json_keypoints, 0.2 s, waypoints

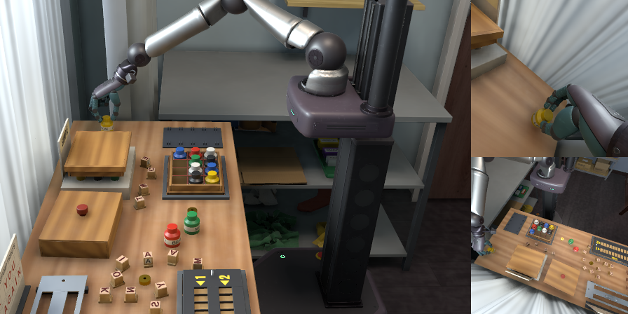R 715 -183 852, 0 0 -100, 100 9 0, 27, tips 15 26 124, 24 67 126, 6 68 126, -10 40 66, -21 39 60. Base. Camera 465 1538 1693, -9 -86 -50, -100 8 5
{"arm": {"points": [715.1, -183.3, 971.6, 692.0, -185.2, 851.5, 738.4, -181.2, 851.6], "thumb": [14.8, 25.9, 124.4], "index": [23.8, 67.0, 126.0], "middle": [6.3, 67.8, 125.9], "ring": [-9.7, 40.3, 66.0], "little": [-21.0, 38.8, 59.7]}, "base": [0.0, 0.0, 0.000]}

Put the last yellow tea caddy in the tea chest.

{"arm": {"points": [715.3, -183.8, 971.2, 696.8, -185.6, 851.3, 733.6, -181.9, 851.2], "thumb": [14.8, 30.7, 124.4], "index": [23.8, 60.2, 124.9], "middle": [6.2, 62.0, 124.9], "ring": [-9.8, 39.4, 65.5], "little": [-21.0, 39.2, 59.5]}, "base": [-0.6, 0.6, 0.000]}
